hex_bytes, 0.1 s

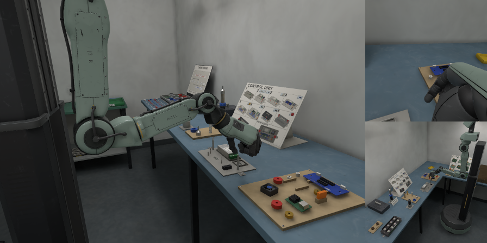R 214 357 816, 15 91 40, 93 0 -36, 32, tips 20 21 148, 20 92 150, 8 53 90, -14 49 80. Base. Camera 1255, -1 27 96, 100 5 0

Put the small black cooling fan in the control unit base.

7198B97C57857A9930B8D800800800800800800800800800800800800800800800
